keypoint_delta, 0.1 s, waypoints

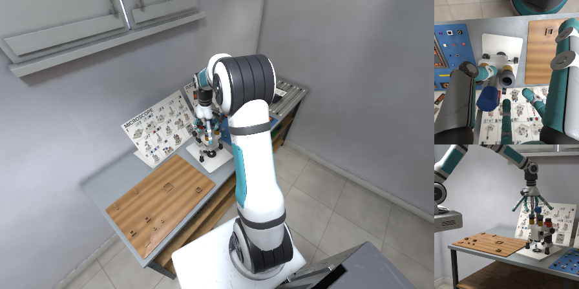R -49 626 661, 1 100 2, -99 1 13, 65, tips 0 -41 147, 111 -36 131, 24 32 146, -24 33 147, -112 -36 130. Base. Camera 904, 0 75 66, 100 0 0

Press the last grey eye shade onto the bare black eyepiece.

R500460483515500498486500501t500493500i501500499m504507500r496506500l500500500 B500500500
